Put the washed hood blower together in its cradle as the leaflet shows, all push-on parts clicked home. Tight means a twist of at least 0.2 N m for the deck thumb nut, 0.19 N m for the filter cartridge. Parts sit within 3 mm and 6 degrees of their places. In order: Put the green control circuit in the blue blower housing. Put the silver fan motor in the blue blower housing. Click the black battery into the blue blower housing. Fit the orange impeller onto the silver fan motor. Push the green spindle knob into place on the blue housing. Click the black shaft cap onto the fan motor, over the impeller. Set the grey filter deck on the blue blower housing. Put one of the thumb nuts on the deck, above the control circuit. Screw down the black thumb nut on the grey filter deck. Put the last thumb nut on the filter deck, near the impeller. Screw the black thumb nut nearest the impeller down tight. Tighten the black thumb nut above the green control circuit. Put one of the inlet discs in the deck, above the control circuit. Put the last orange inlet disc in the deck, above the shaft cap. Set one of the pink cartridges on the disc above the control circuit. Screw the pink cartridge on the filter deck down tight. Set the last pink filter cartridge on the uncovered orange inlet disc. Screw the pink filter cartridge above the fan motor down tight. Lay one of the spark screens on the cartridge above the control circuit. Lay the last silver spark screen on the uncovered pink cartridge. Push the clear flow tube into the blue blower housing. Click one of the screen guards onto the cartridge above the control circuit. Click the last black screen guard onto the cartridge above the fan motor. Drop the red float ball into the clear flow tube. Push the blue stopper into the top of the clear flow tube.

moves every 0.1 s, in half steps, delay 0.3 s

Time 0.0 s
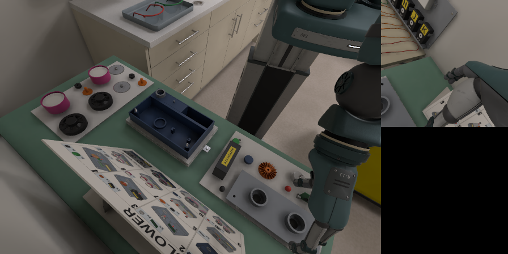C555 R559586264499600500469500405096t515488623i523605624m506606625e579458336

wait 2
Ri501500500
Ri502500500m501500500
Rm502500500
Rm502500500
hold
Ri501500500
hold
Rt500501500i501499500m500499500
R504500510t500511501i500485501m500488500
R509500528i500485501
R514500547t500515501i500487500m500488500
R518498561500502500500t500513500i500489500m500488500
R520500567t500513500i500488500m500488500
R518500563t500513500i500487500m500488500
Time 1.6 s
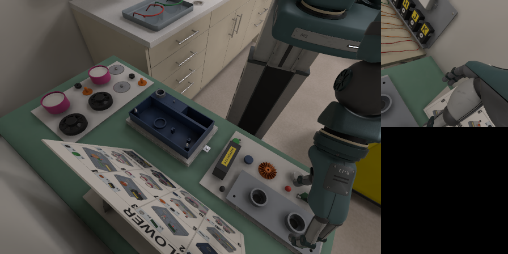C555 R560586268499600500469500405081t515498624i524592625m506596625e579456338

R516500553t500512500i500488500m500488500
R512500540500502498500t500510500i500488500m500488500
R507500524t500509500i500488500m500488500
Rt500509500i500495500m500488500
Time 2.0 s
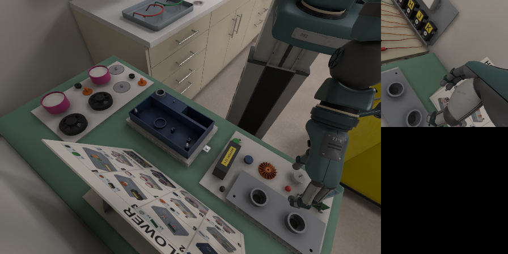C555 R563586280500600500468500405056t515511624i524580625m506584625e581453342

Rt500510500i500495500m500495500
R500500500t500503500m500495500
Rt500504500
Rt500504499i500497499m500496499 B500500501
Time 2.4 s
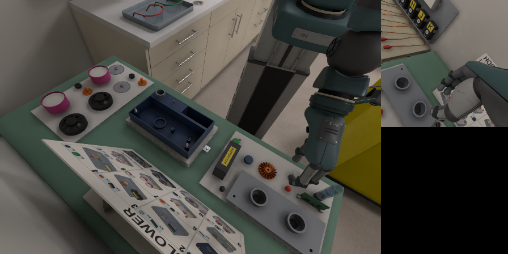C555 R565586286500600500467500406028t515524625i524567625m506568626e581451344

Rt500502500i500499500m500499500 B500500505
Rt500501500 B500500511
B500500517
B500500524
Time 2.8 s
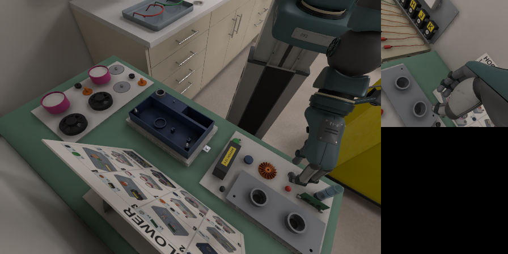C555 R565586286500600500467500405019t515530624i524563625m506564625e582451344

R500500500 B500500530
B500500536
R502500500 B500500541
B500500548
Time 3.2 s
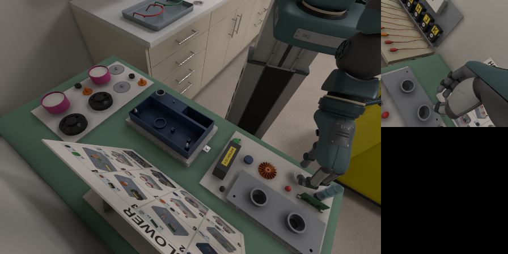C555 R571586284500600500472500404019t515529624i524563626m506564625e584451344

B500500552
B500500557
B500500562
B500500567
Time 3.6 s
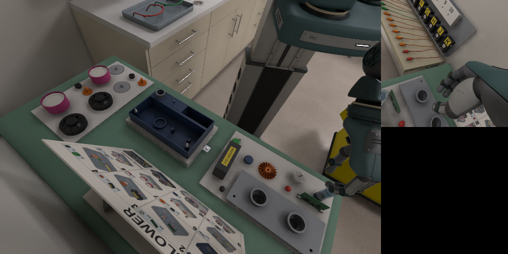C555 R586586281500600500484500401019t515529624i524563626m506564625e592451342

B500500570
R502500500500498500500 B500500573
B500500577
B500500580
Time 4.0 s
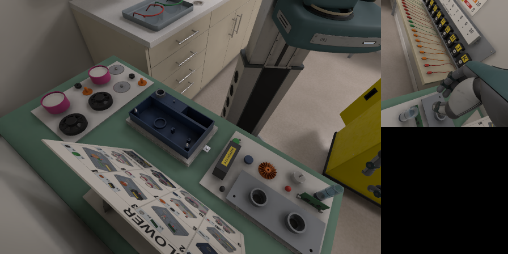C555 R613586281500600500505500400019t515529624i524563626m506564626e607451341

R500500500500500500500 B500500582
B500500582
B500500584
B500500586
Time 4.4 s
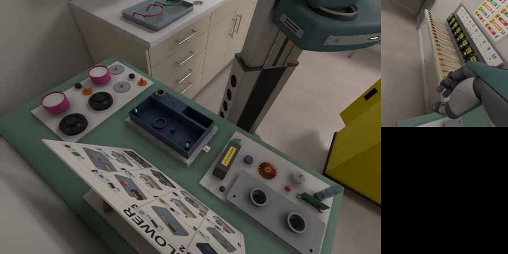C555 R638586286500600500526500403019t515529624i524563626m506564626e619451343

B500500586
B500500585
B500500585
B500500584
